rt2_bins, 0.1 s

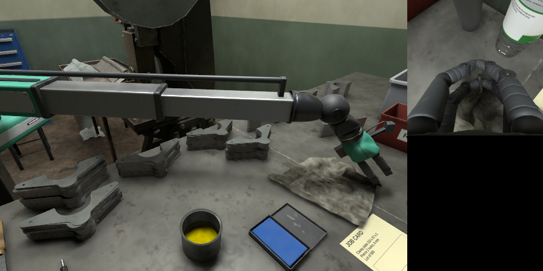R 1308 12 804, 68 -1 -74, -2 -100 0, 0, tips 18 -3 147, 18 6 149, -18 17 145, -18 2 144. Camera 899 -538 1220, -12 85 -52, 99 14 -1

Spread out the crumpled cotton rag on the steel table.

0 128 128 128 128 128 128 255 128 114 134 128 146 137 128 140 134 128 112 136
